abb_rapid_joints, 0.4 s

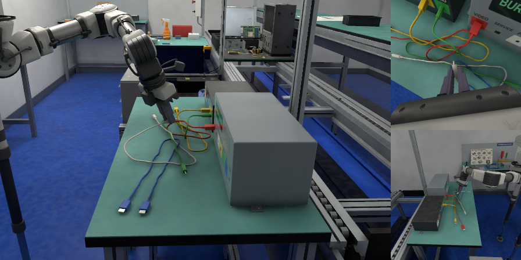R joints -45 104 92 119 -80 -90 -113, 719 -51 81, 30 25 -92, 63 -78 0, 10. Torso joints 618. Base. Camera 733 -1011 428, 6 93 -37, 100 -6 2
MoveAbsJ [-45.3,103.9,92.2,118.9,-79.9,-90.4,-112.8], vmax, fine, tool0;
g_MoveTo 10.3;
Set_torso [618.0];
Set_base [0.0,0.0,0.0];

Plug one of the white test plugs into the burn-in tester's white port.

MoveAbsJ [-40.8,103.4,92.4,116.0,-77.9,-84.9,-98.1], vmax, fine, tool0;
g_MoveTo 0.0;
Set_base [-0.1,0.0,0.0];
